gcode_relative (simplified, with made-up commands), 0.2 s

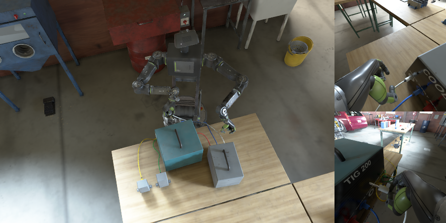R 495 -81 173, 46 29 -84, 47 -88 -4, 0, tips 16 35 106, 19 53 109, 7 45 63, -10 43 56, -22 42 51. L 596 373 148, 50 -20 -84, 12 -95 29, 21, tips 16 -22 107, 17 -72 108, 7 -44 74, -10 -40 66, -22 -39 59. Base. Camera 1519 112 2040, -50 -10 -86, -10 99 -6

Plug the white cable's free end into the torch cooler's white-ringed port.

T1 G91 G1 X1.1 Y-1.0 Z-33.9 A-0.4 B1.4 C-2.0 S0.3
T2 G91 G1 X-25.5 Y0.4 Z30.7 A-0.1 B0.3 C-5.6 S44.2
T2 M100 (thumb) 1.0 9.8 13.0
T2 M100 (index) -0.7 -9.0 13.1
